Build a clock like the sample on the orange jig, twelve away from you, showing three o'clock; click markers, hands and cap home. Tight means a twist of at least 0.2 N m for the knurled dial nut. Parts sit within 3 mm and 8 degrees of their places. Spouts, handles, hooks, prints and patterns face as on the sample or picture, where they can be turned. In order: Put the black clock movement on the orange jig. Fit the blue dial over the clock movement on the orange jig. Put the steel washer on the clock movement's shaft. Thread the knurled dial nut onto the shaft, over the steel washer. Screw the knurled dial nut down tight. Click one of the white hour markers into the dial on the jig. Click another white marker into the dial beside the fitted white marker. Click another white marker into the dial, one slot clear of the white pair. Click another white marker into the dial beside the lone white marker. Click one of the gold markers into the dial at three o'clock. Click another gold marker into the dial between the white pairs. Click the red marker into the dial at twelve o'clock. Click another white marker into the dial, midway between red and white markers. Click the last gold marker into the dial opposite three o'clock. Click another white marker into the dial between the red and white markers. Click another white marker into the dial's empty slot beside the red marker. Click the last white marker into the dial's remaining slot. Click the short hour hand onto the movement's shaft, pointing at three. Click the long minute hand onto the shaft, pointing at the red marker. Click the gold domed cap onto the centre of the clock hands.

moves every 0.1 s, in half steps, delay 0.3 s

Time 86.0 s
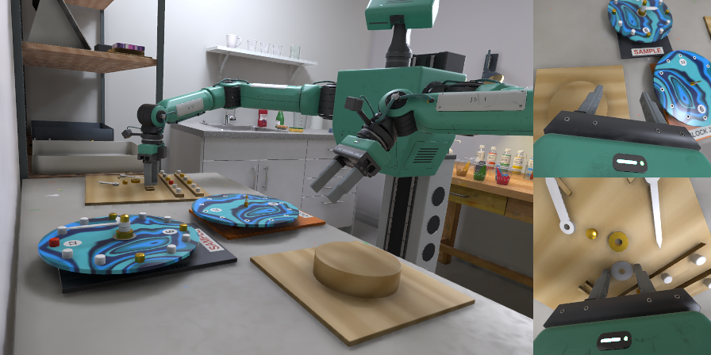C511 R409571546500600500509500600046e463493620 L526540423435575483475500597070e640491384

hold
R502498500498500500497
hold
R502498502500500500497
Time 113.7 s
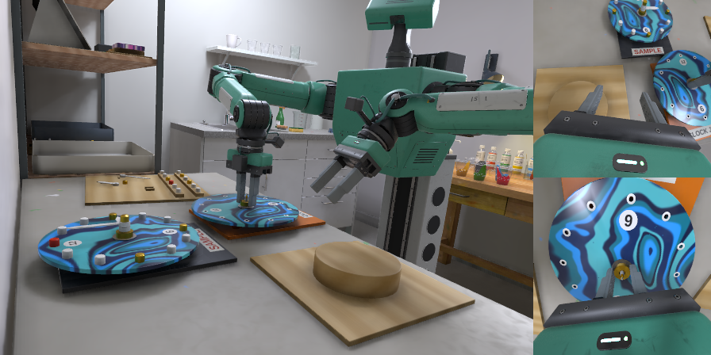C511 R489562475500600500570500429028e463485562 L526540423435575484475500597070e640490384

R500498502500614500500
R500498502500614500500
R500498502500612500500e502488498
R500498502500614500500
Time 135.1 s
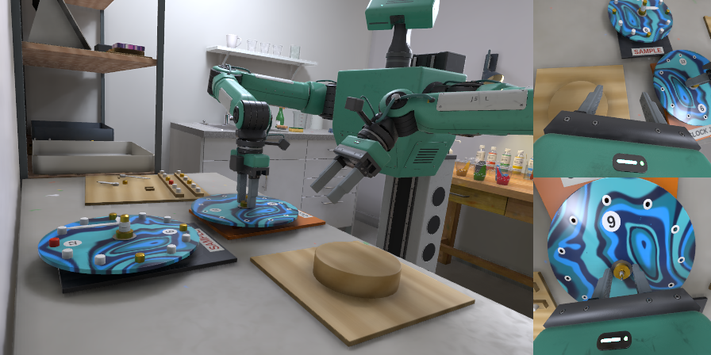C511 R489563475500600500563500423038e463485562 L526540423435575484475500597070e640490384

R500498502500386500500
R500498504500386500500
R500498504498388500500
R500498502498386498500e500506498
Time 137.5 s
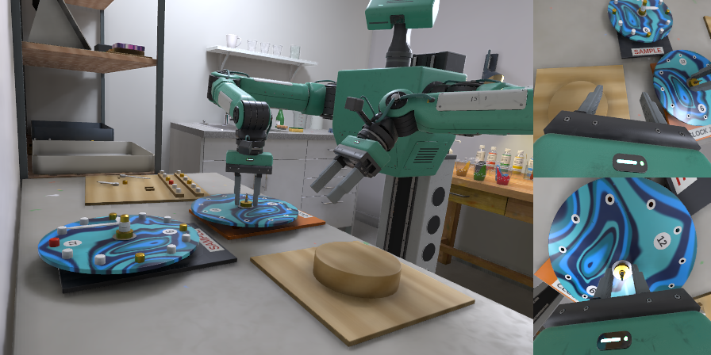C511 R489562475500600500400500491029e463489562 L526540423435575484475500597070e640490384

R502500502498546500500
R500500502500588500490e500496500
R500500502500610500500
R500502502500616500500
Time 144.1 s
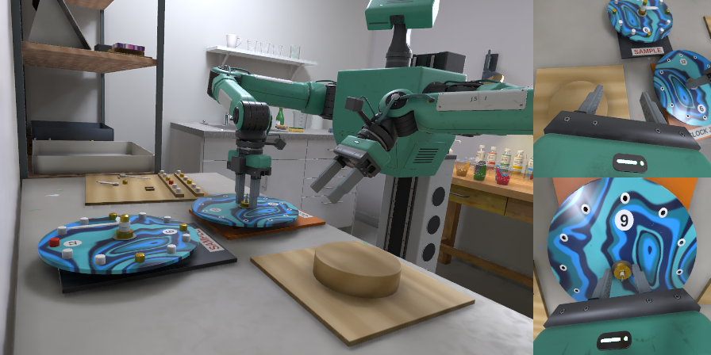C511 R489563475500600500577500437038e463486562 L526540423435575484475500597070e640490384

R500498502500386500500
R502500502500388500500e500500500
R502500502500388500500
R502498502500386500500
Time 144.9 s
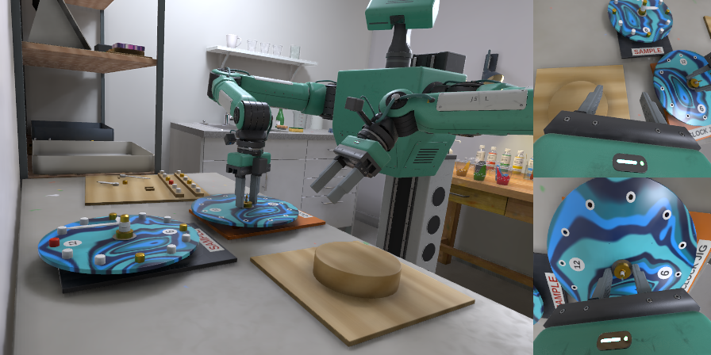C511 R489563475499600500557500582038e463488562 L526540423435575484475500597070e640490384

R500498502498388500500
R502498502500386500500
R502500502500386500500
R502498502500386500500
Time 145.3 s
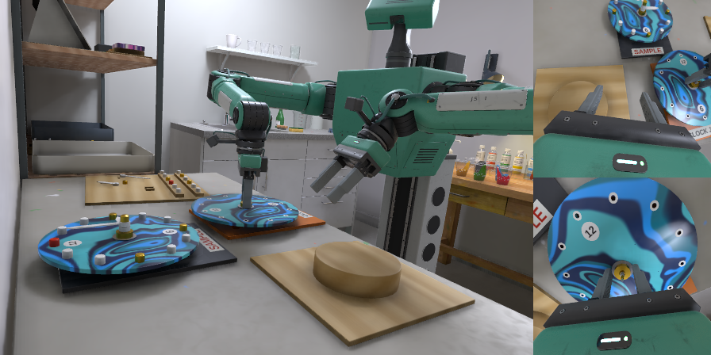C511 R489563475500600500478500598038e463489563 L526540423435575484475500597070e640490384

R500498502500386500500e500500500
R500498502500386500500
R500498502500394500500
R500498502500430500500
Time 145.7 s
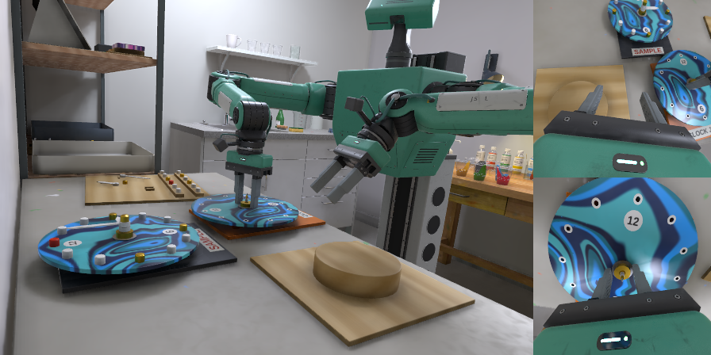C511 R489563475500600500414500551038e463489563 L526540423435575484475500597070e640490384

hold
hold
R502498504498500500483
hold
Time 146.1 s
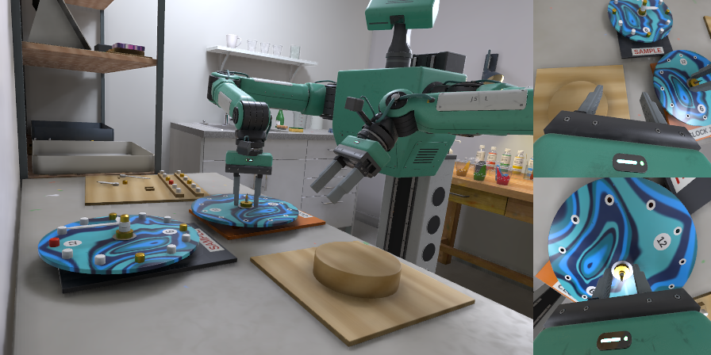C511 R489563475500600500400500492038e463490562 L526540423435575484475500597070e640490384

hold
hold
R500498502500506500500
R500500502500534500490
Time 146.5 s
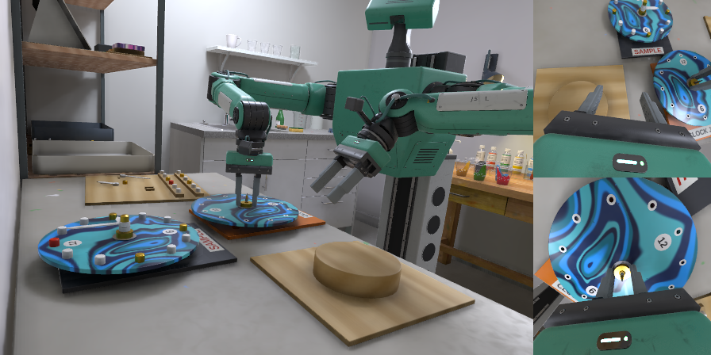C511 R489563475500600500400500492029e463490563 L526540423435575484475500597070e640490384

R500500502500566500500
R500500504500584500500
R500500502500582500500e502498494
R500500502500550500490
R500500502500520500500
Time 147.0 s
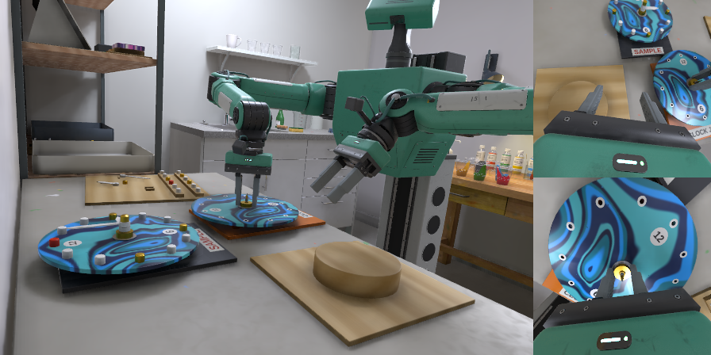C511 R489563475500600500401500514029e463490563 L526540423435575484475500597070e640490384

hold
hold
hold
hold
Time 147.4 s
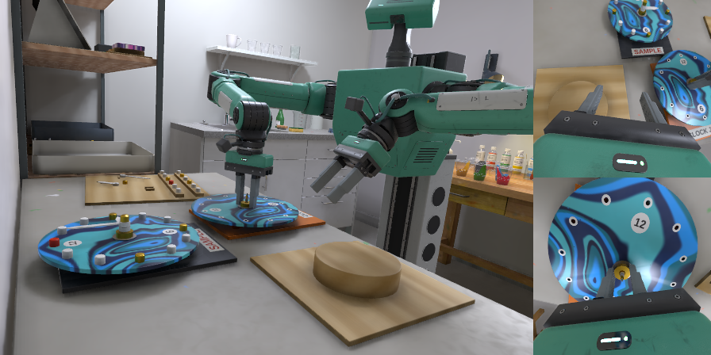C511 R489563475500600500413500549027e463489563 L526540423435575483475500597070e640490384

hold
R500500502500500500500
R500498502500496500500
hold
R500498502500498500513
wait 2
R502498504
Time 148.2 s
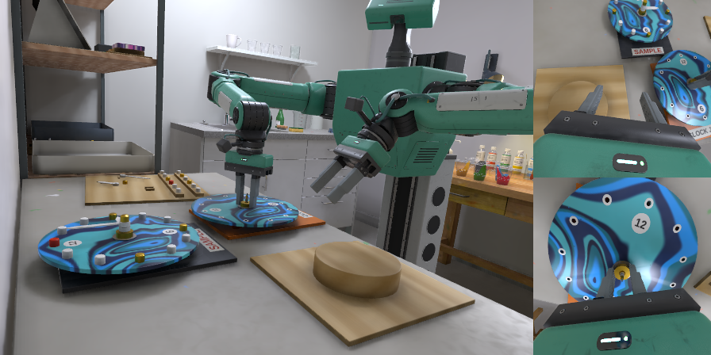C511 R489563475500600500412500547027e463489562 L526540423435575484475500597070e640490384

R502496504 L500498504500498500460
R502486502 L494502508504498496460
R500470504500500500490 L487504515510496492460
R492448512500504500500 L475508525517492485477
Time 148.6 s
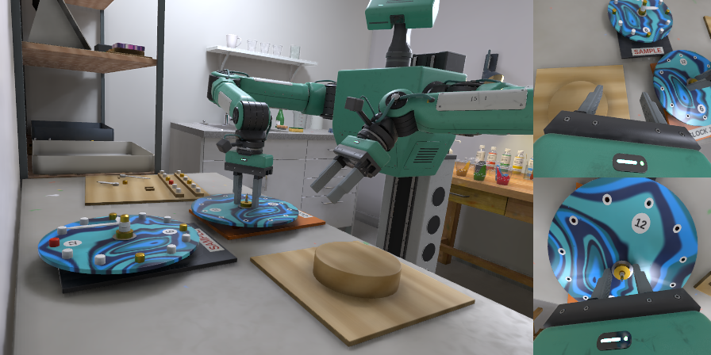C511 R489563475500600500412500547040e463489563 L526540423435575483475500597068e640490384

R483434525500510500500 L465512535525488479500
R462448549500518500500 L459514540527486477500
R443470574500528500500 L460514542527486475500
R433488591500534500500e486492599 L462514541527486473500
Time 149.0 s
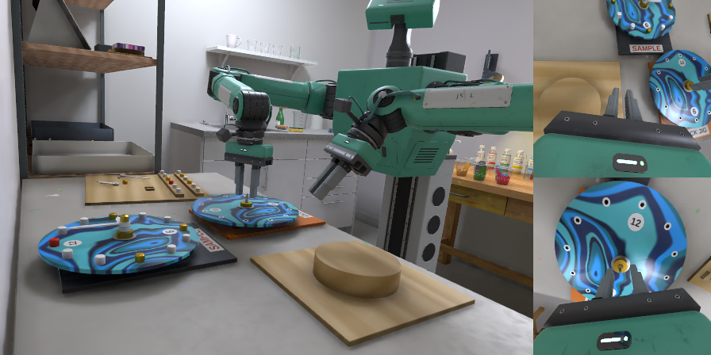C511 R488555476500600500413500549030e462486564 L522542427442581488471493595012e633488383

R431494593500534500500e492490596 L461512539525486473500
R429498593500536500500 L461512537525484473500
R431498591500536500500 L461512539525484473500e418494513
R429498591500536500500 L461514539523484473500
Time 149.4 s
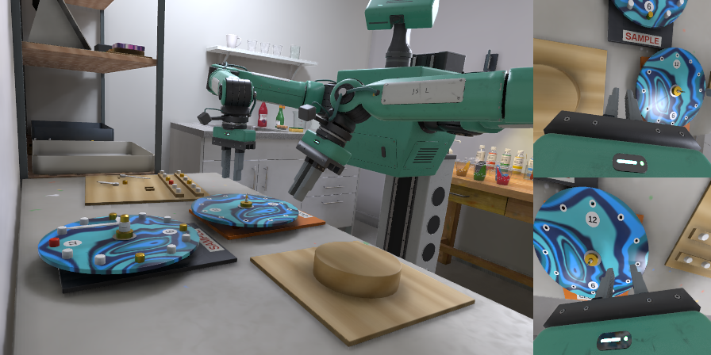C511 R476550491500600500425500566030e460482580 L513546435459591500458481589012e615486383

R431500591500534500500 L461512539521484473500
R439512582500530500500 L461510539521484471500
R450526566500526500500 L463510537521484469500
R468544541502518500500 L461510537519484469500
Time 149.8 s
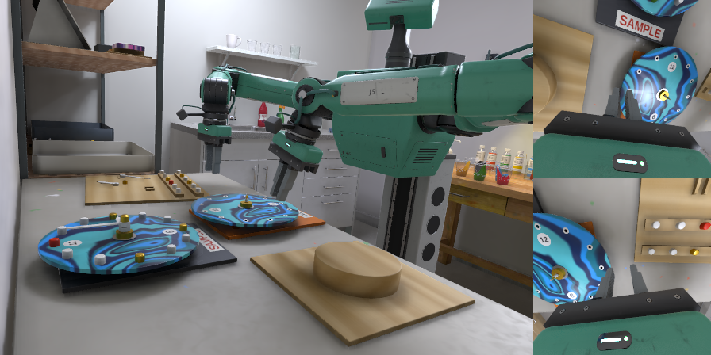C511 R461550510500600500444500583030e460482600 L505549442477596513444476579012e598485385

R485552521e500518508 L461510537519484469500
R496546506500502502500 L461510537519484469500
R500528502 L463510537517484469500e427518539
R504512500 L463508537515484467500e426514545
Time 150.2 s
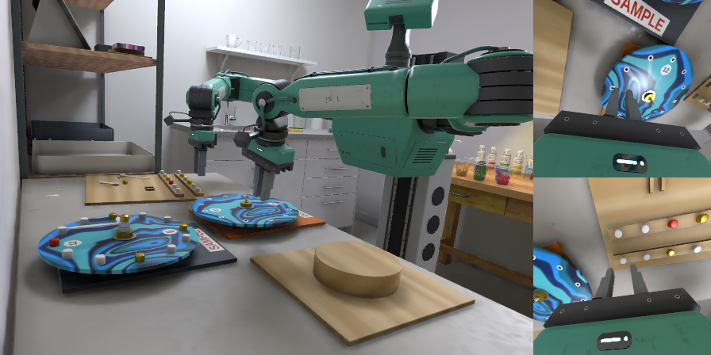C511 R452555521501600500457500590030e461485613 L497551449494597524432479570012e582487390

R504502500500500500500 L463508537515484467500e426520547
R502500500 L465514535513486469500e434526549
L469516529511488474500
L483524519507492482500
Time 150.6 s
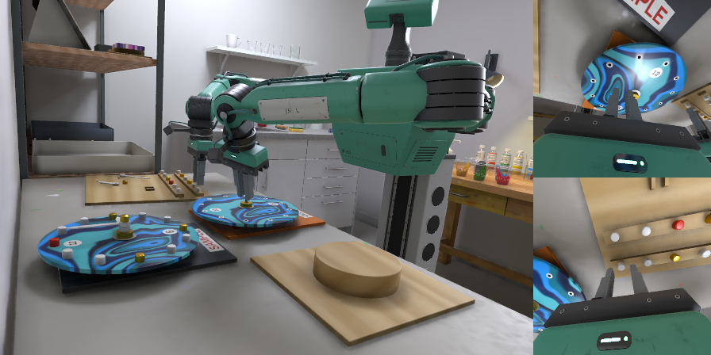C511 R451562522500600500458500591030e461487613 L488553458515591538419490557012e566491398

L494532508
L500532500
L502524500
L502516500
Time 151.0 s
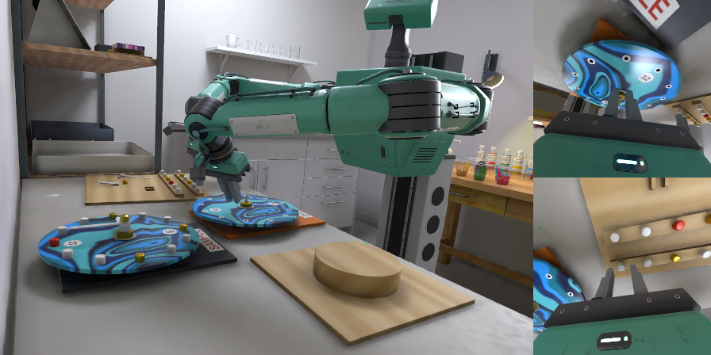C511 R451562522500600500458500591030e461487613 L482558463527585546414500551012e555496407

L502512500
L502506500
hold
hold
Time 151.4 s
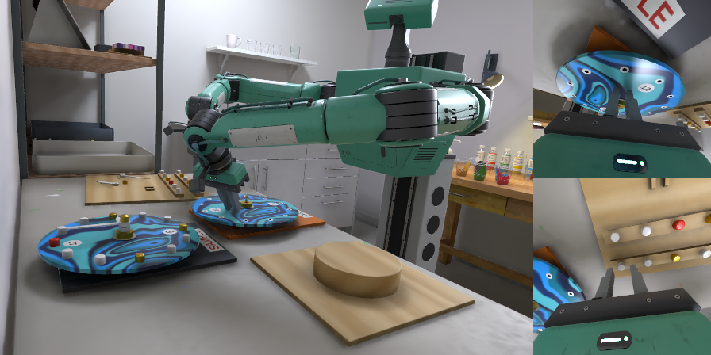C511 R451562522500600500458500591030e461487613 L482563463527585546414500551012e554499407

hold
hold
R502498498
hold
R502498498
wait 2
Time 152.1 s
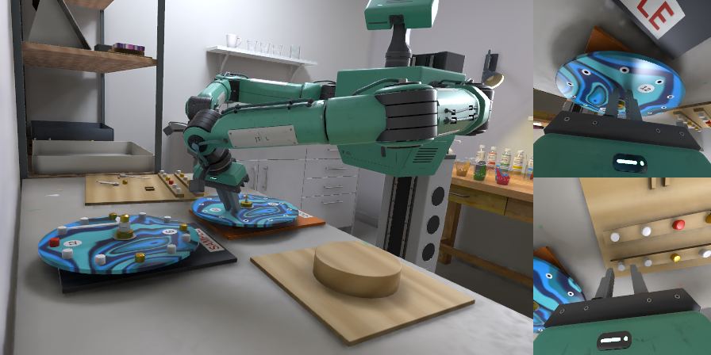C511 R451562522500600500458500591030e461487613 L482563463527585546414500551013e554499408

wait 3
R502510500 L502508500
R502520500 L502510500
R502524500 L502512500
R500520498
R502514498
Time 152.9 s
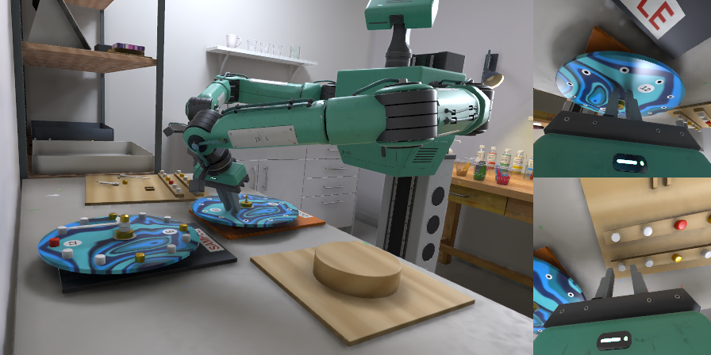C511 R451564522500600500458500591030e461488613 L482563463527585546414500551013e554500408

hold
hold
R500498500500500500470
hold
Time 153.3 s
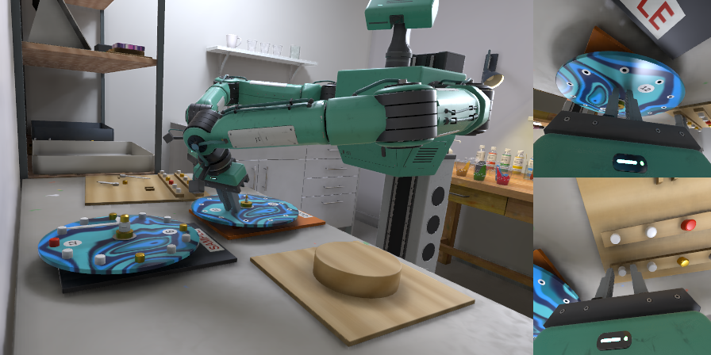C511 R451567522500600500458500591030e461490612 L482563463527584546414500551013e554500408

hold
hold
R500496500 L502512500498500500500
R502486500
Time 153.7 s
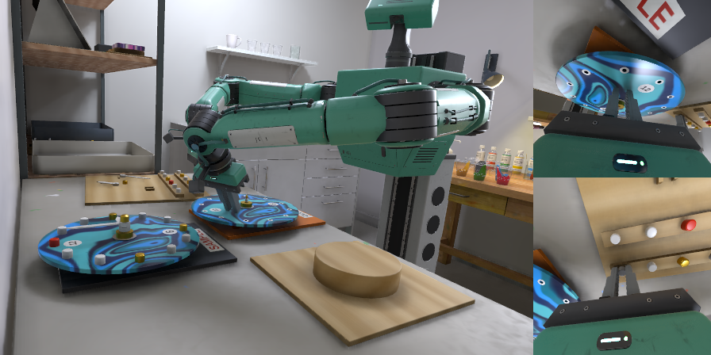C511 R451567522500600500458500591012e461490612 L482563463527584546414500551013e554500408

R502472500
R504448500
R508430496
R527428485
R551440472
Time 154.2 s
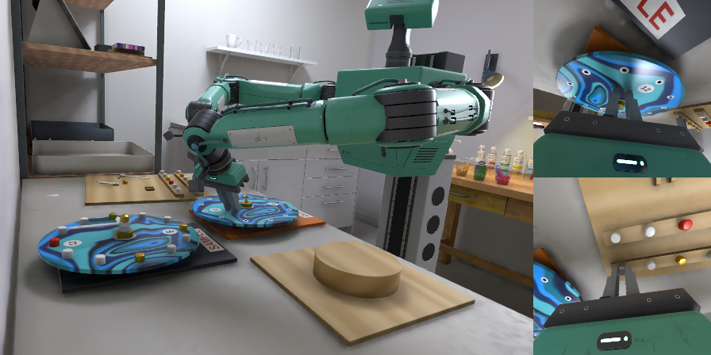C511 R451565522500600500458500591012e461489612 L482563463527585546414500551012e554500408

R574464459
R588486453e492488448
R594498448e492488440
R594500448
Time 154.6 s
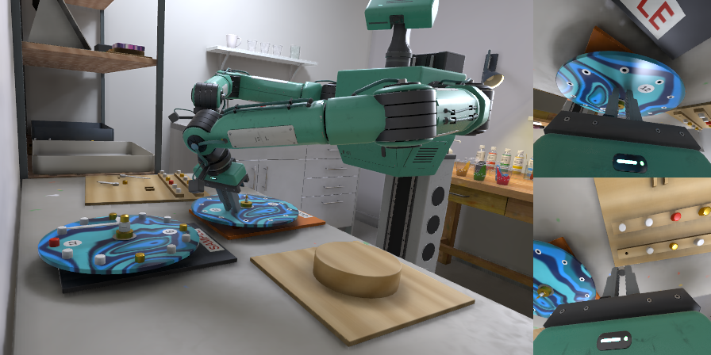C511 R457551519500600500458500591012e461483611 L482563463527585546414500551012e554500408

R588508453
R576518459
R553532472
R529542485
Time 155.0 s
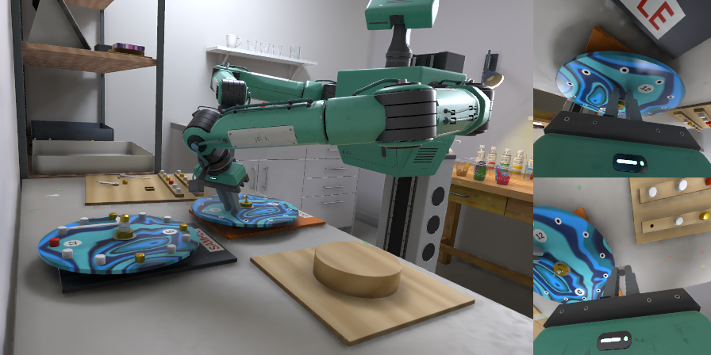C511 R475549509500600500458500591012e460481599 L482563463527585546414500551012e554500408

R512538496
R504524498
R500512500
hold
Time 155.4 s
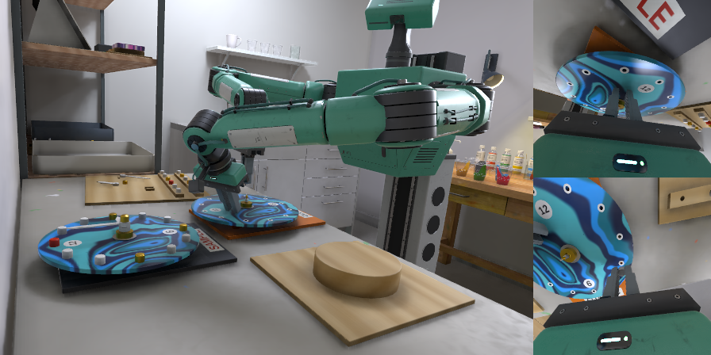C511 R487556502500600500458500591012e459484590 L482563463527584546414500551012e554500408

hold
hold
hold
hold
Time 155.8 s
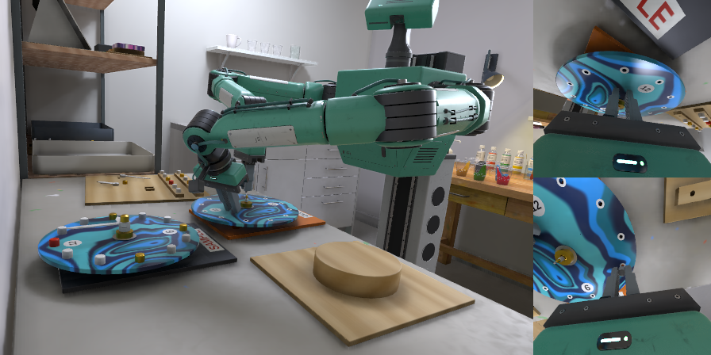C511 R488559502500600500458500591012e459486589 L482563463527585546414500551012e554500408

hold
R500504502
R500510502
R500514502
R500512500
R500512500
R500510500
R500506500
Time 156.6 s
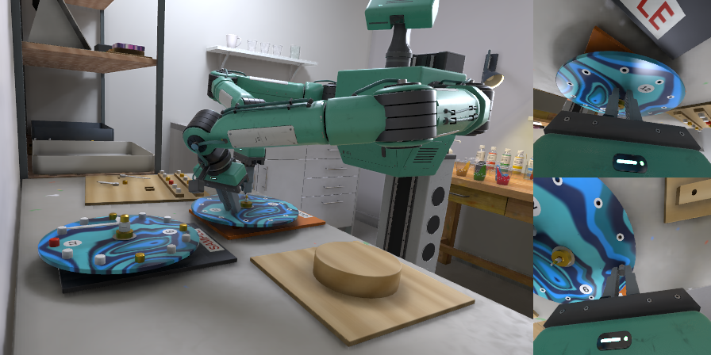C511 R487561502500600500458500591012e459487589 L482563463527585546414500551012e554500408

hold
hold
R500506500e502498492
R500510500 Le498502502
R502514500
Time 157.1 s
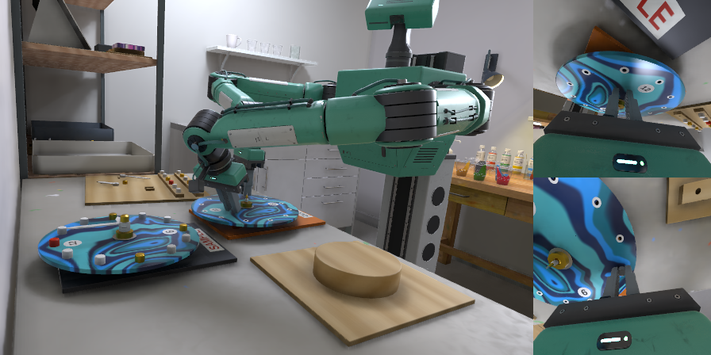C511 R487563502500600500458500591012e459488589 L482563463527585546414500551012e554500408

R502518500
hold
hold
hold
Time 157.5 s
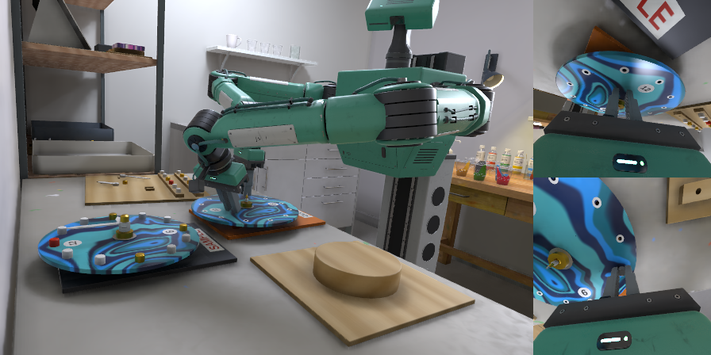C511 R487563502500600500458500591012e459487589 L482563463527585546414500551012e554499408

R500510500
R500504500
R500498500
R500494500
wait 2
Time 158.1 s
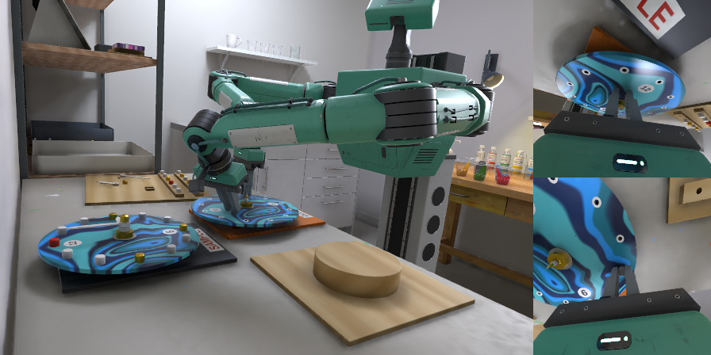C511 R487563502500600500458500591012e459487589 L482563463527585546414500551012e554499408

R502494500
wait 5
R502498500
R502500500500500500513
hold
R500500500
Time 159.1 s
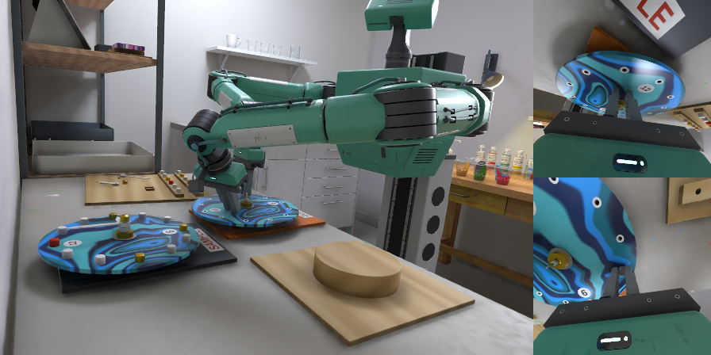C511 R487563502500600500458500591012e459487589 L482563463527584546414500551012e554499408

hold
R500500502
R500490502
R500476502
R494454502
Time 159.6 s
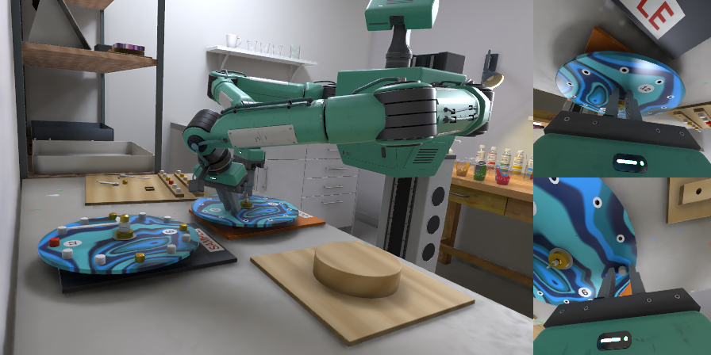C511 R487563502500600500458500591025e459487589 L482563463527585546414500551012e554499408

R482438505500500500505
R454444512
R429462519
R409482525
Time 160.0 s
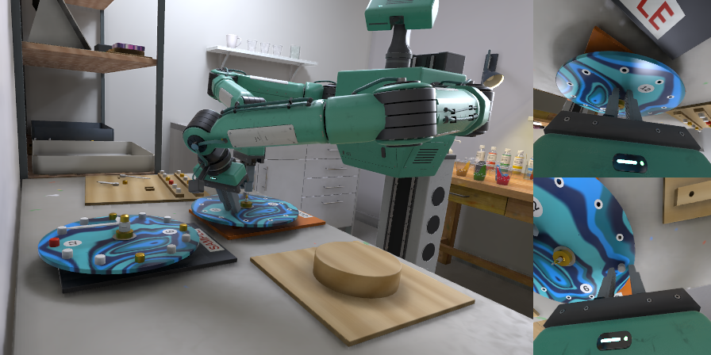C511 R487558503500600500458500591025e459485590 L482563463527585546414500551012e554499408

R401494528e502502542
R399500528e503500532
R399500528
R399500528
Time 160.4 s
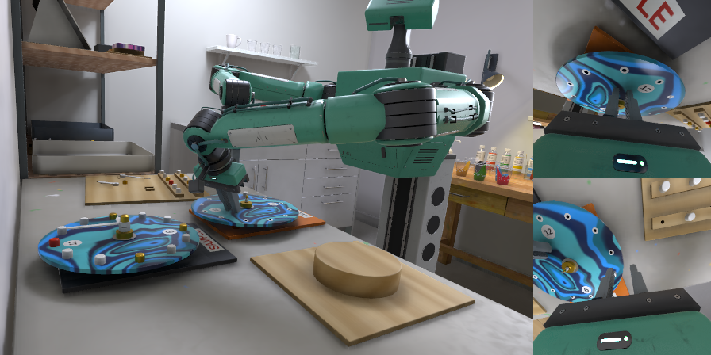C511 R473549506500600500458500591030e459482597 L482563463527585546414500551012e554499408

R403502526
R419518521
R439534516
R462546509
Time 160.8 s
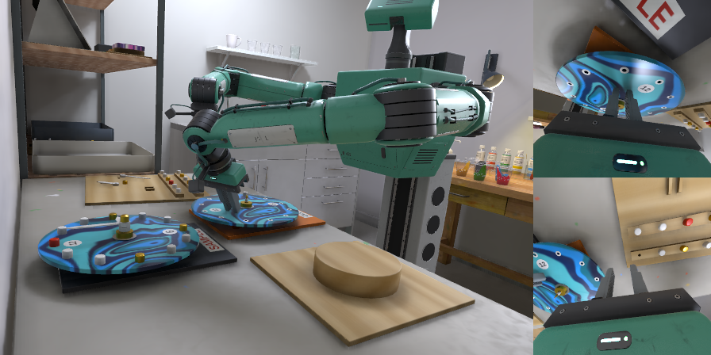C511 R452549512500600500458500591030e460482604 L482563463527585546414500551012e554499408

R484550505
R496540500
R500524500
R502510498
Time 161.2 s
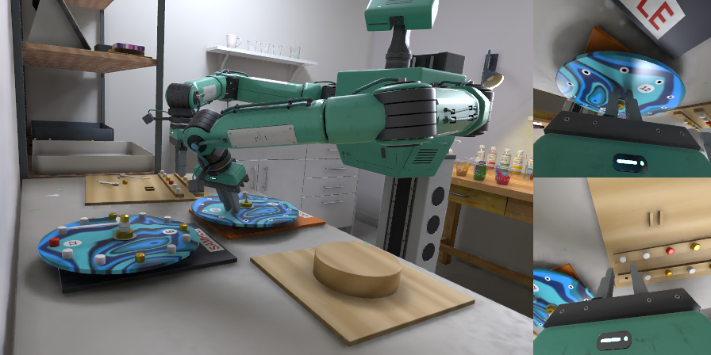C511 R439554515501600500458500591030e460486605 L482563463527585546414500551012e554499408

hold
hold
hold
hold
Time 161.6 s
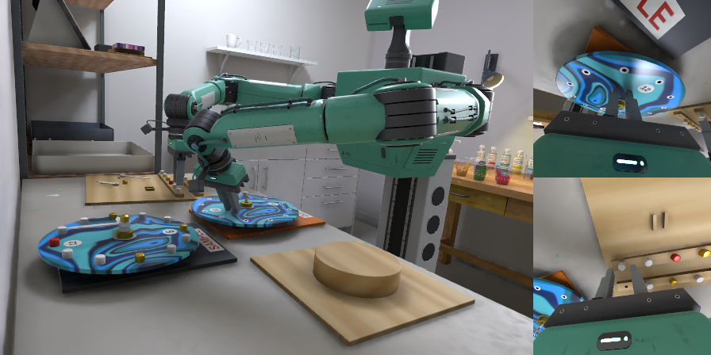C511 R438562516500600500458500591030e460489605 L482563463527585546414500551012e554499408

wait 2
R502510500
R502522500
R502526500
R500520500
R500510500
R502504500
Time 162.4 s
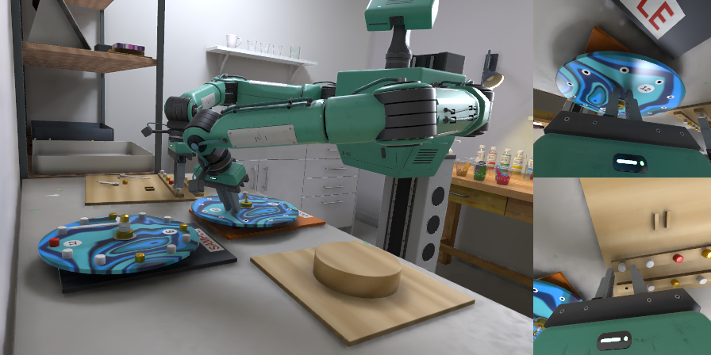C511 R438564516500600500458500591030e459490604 L482563463527585546414500551012e554499408

hold
R502500500500500500470
hold
hold
